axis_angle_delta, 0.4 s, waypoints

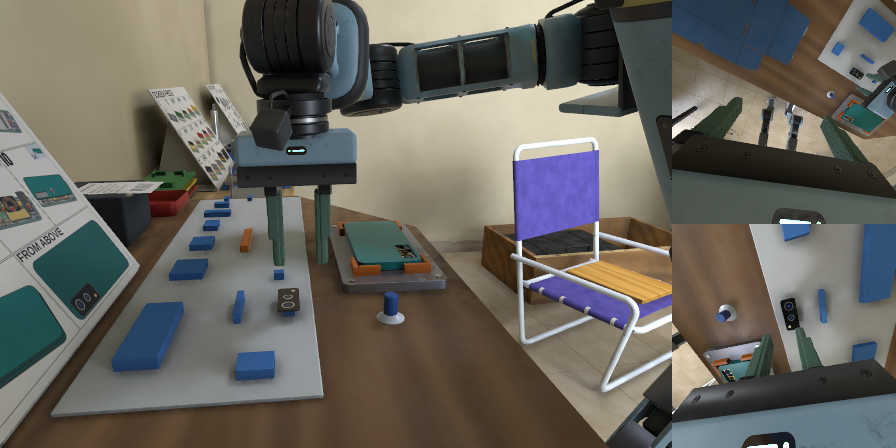R 545 -178 56, -1 0 -100, 97 -26 -1, 32. L 500 73 284, 0 0 -100, 0 -100 0, 110. Base. Camera 669 261 226, -33 -90 -30, -94 35 -1

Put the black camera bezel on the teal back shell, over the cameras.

right position: 1.8 1.2 -2.5; rotation: 0.08 -1.00 -0.02 0.5
left position: 0.0 0.0 0.0
base: 0.0 0.0 0.0
